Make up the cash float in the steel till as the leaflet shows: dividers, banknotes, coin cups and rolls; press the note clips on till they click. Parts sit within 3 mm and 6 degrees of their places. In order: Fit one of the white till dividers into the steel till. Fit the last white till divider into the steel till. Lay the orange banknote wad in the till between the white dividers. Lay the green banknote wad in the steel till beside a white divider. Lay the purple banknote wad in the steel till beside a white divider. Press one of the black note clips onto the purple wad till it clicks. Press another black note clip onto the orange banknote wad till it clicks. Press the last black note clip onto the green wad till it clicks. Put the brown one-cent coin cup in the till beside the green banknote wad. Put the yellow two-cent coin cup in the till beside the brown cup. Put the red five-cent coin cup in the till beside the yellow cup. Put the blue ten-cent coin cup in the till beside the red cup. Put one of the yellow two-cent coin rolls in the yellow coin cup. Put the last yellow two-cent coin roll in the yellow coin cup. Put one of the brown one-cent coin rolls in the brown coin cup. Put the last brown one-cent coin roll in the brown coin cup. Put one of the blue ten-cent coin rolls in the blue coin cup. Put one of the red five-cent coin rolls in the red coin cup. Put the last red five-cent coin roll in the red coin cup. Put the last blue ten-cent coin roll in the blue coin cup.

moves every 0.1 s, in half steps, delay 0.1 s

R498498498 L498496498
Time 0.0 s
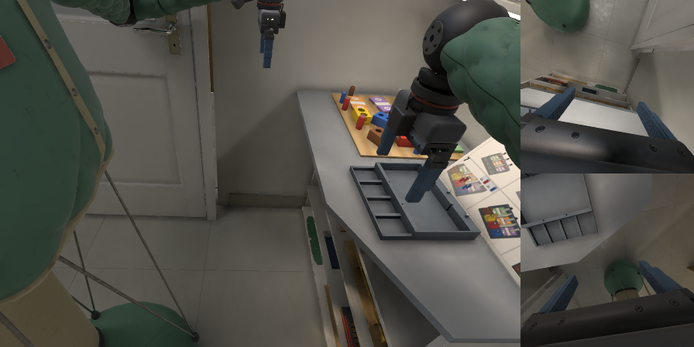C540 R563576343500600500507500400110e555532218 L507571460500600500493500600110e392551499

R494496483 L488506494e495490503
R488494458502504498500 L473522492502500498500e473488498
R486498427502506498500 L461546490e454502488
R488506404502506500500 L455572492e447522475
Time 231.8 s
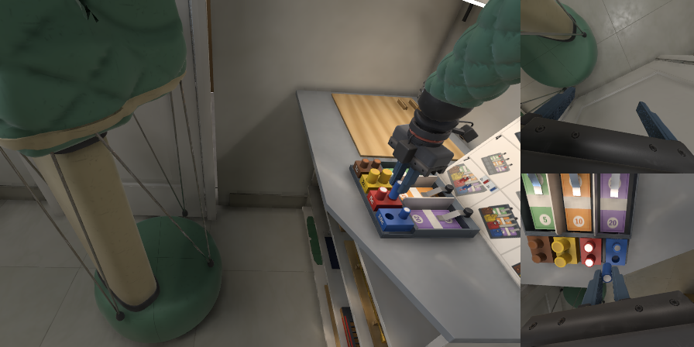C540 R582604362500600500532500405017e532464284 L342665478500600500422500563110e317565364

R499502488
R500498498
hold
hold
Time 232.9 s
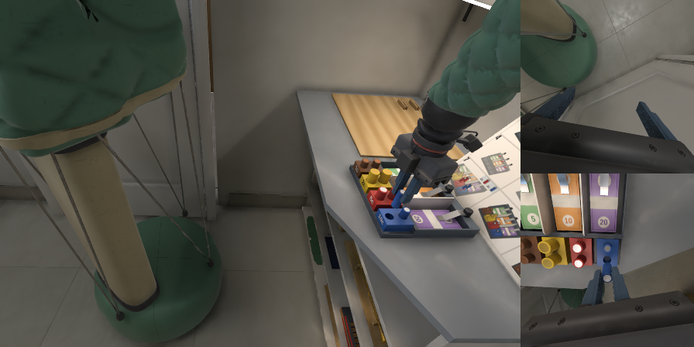C540 R583605360500600500532500405017e532464284 L342665478500600500422500563110e317565364

hold
R498502502
R498522502
R500540502
R500538502e522526505
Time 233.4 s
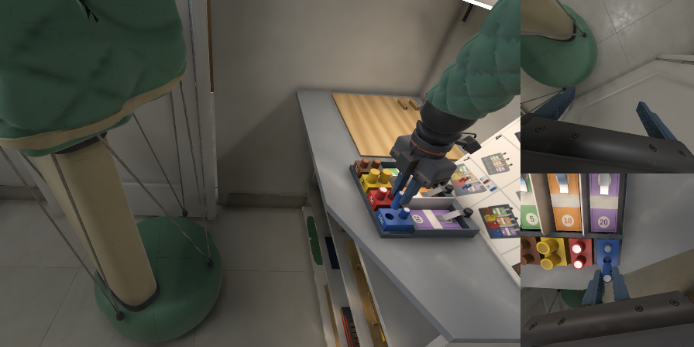C540 R583608360500600500532500405017e535466285 L342665478500600500422500563110e317565364

R498526502
R498516502500500500500
R498516502
R501520504
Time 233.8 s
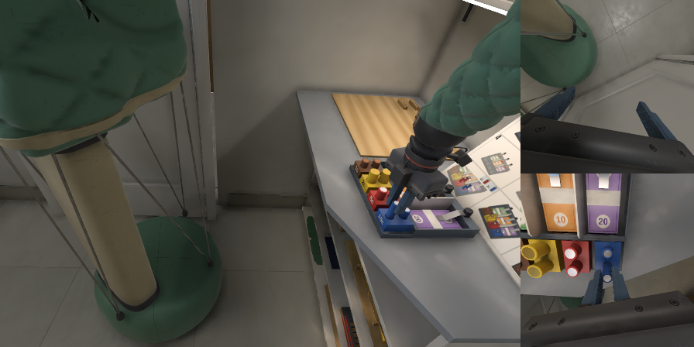C540 R583614360500600500532500405017e538469286 L342664478500600500422500563110e317565364

R501522504
R500518502
R498508502
R498502502
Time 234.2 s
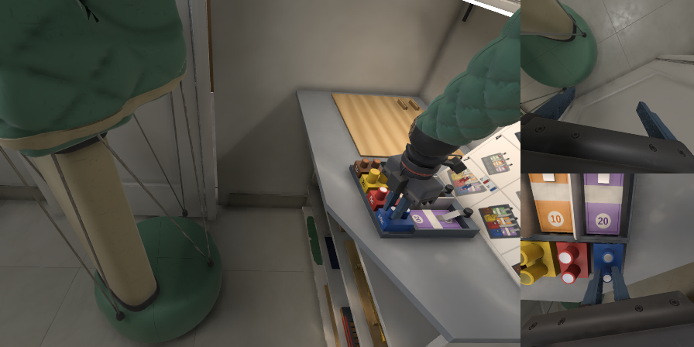C540 R583619360500600500532500405017e541471287 L342665478500600500422500563110e317565364

hold
hold
hold
R498500502500500500510
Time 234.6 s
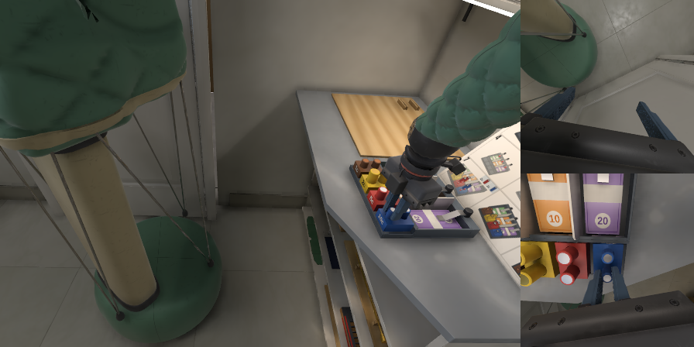C540 R583619360500600500532500405017e541471287 L342665478500600500422500563110e317565364

R498500502500500500506
hold
hold
hold
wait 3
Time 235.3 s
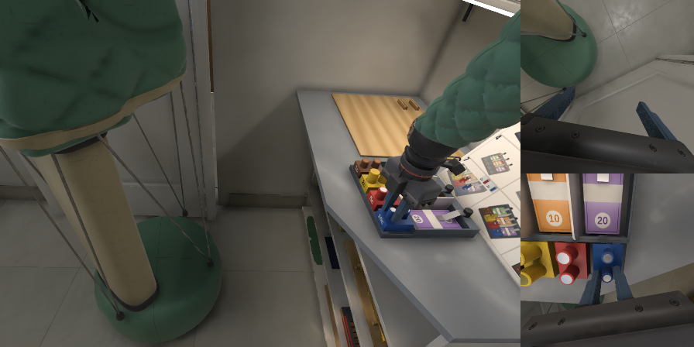C540 R583619360500600500532500405023e541471287 L342665478500600500422500563110e317565364

R501490504
R501462504
R500436510500502500500e468476487
R502424528500510500500e470482486
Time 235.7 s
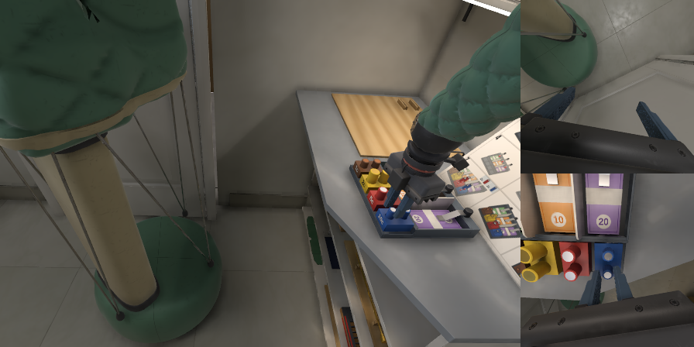C540 R583614360500600500531500405023e539470286 L342664478500600500422500563110e317565364

R507426550500516500540e486496493
R513428567500520502540e502506500
R515432575500522502540e511514502
R514442569498520500540
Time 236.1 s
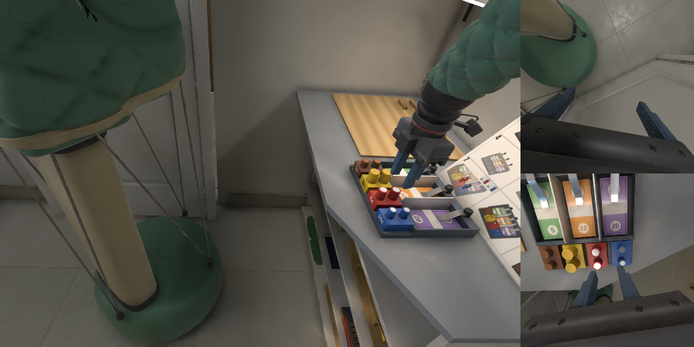C540 R585597373500600501517501402057e536468285 L342665478500600500422500563110e317565364

R511450557498518500540
R508462545500514500534
R503474532502510500500
R502486518
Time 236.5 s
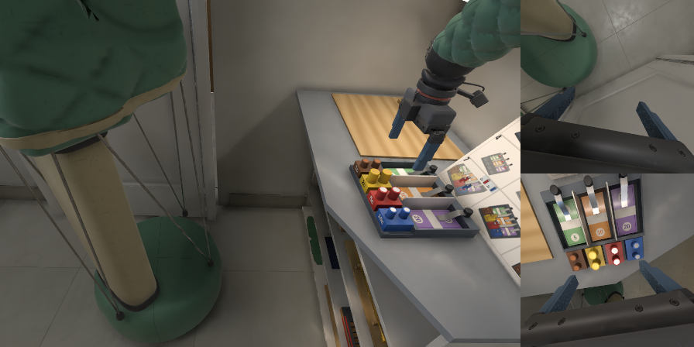C540 R587589382500600500506500400110e539471286 L342665478500600500422500563110e317565364

hold
R500498502
hold
hold
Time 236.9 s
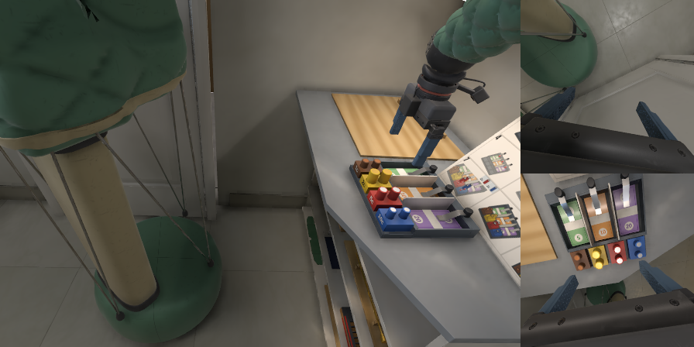C540 R587588383500600501506501400110e539471286 L342665478500600500422500563110e317565364

hold
hold
hold
hold
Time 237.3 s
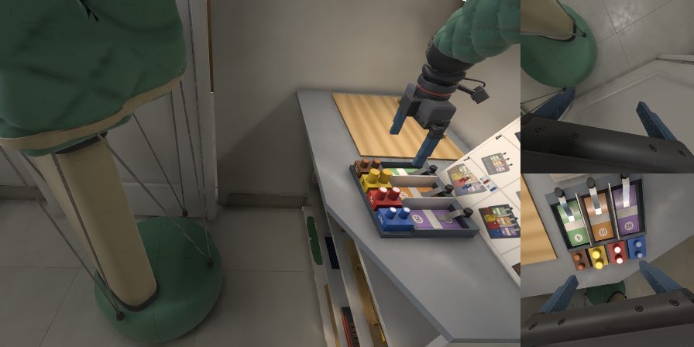C540 R587588383500600501506501400110e539471286 L342665478500600500422500563110e317565364

hold
hold
hold
hold
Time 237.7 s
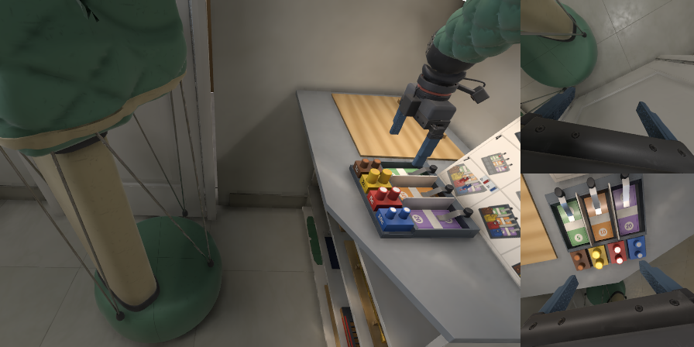C540 R587588383500600501506501400110e539471286 L342665478500600500422500563110e317565364

done
